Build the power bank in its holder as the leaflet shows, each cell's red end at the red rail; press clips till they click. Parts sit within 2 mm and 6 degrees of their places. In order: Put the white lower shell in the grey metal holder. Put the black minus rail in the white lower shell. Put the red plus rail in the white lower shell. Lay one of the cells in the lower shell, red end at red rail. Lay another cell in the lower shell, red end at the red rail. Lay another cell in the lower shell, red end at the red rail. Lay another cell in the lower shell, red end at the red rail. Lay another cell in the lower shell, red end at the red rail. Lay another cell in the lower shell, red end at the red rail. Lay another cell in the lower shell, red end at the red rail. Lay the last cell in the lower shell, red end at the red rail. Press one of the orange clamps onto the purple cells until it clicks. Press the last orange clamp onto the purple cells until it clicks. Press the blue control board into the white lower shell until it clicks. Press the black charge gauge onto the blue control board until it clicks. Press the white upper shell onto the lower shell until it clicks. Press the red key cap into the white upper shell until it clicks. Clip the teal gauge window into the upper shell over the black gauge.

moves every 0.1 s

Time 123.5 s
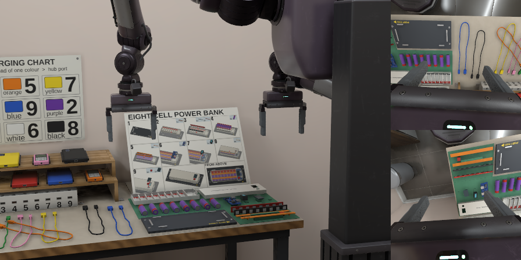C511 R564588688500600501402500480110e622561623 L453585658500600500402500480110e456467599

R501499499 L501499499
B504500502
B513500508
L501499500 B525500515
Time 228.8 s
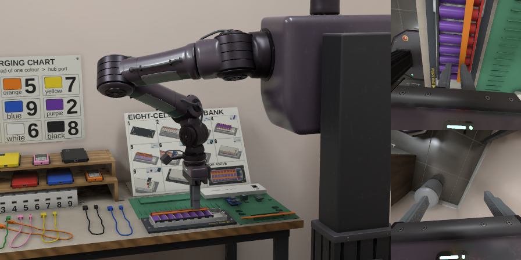C511 R623606754500600501433499574110e627586669 L500637663500600500473500596017e451536616

L551500499
L550499499
L550499498
L550499498
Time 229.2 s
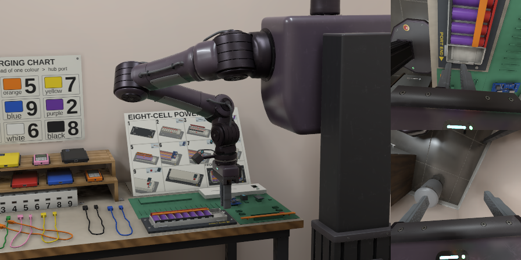C511 R623606754500600501433499574110e627586669 L522637663500600500473500596017e460541634

L550499499e535504543
L549500499e539495545
L544502499e539496538
L536505498e534503526
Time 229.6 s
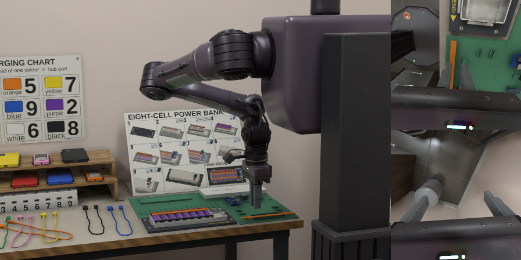C511 R623606754500600501433500574110e627586669 L544637664500600500473500596017e476542653

L522508499
L510509499
L502506499
hold
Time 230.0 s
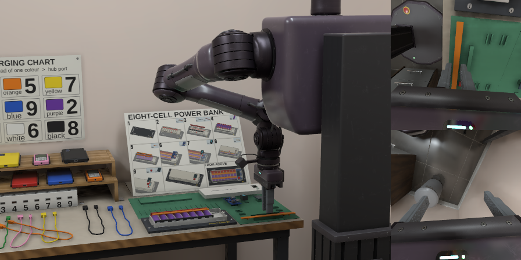C511 R623606754500600501433499574110e627586669 L550641664500600500473500596017e482545657

hold
L500499499
hold
L500502499
L500505499
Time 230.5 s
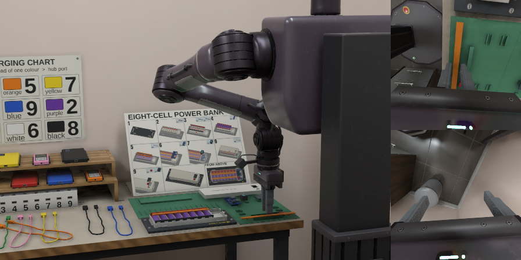C511 R623606754500600501433499574110e626586669 L550641664500600500473500596017e482545657

L500506499
L500505499
L499503499
L499502499
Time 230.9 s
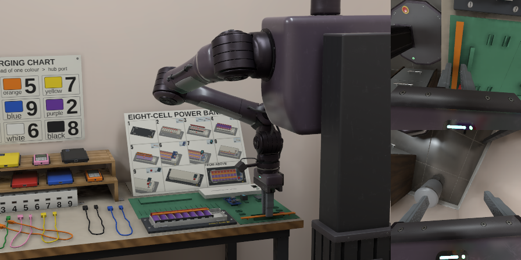C511 R623606754500600501433499574110e626586669 L550644664500600500473500596017e482546656

hold
L500500498
L500500498500500500483
hold
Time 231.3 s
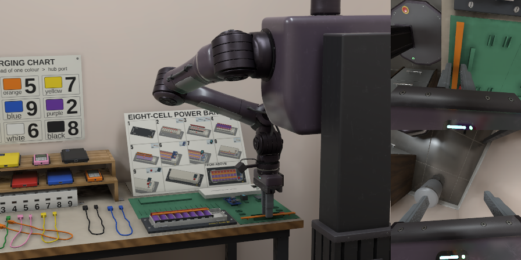C511 R623606754500600501433499574110e626586669 L550644664500600500473500596017e482547656

hold
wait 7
L499499499
hold
hold
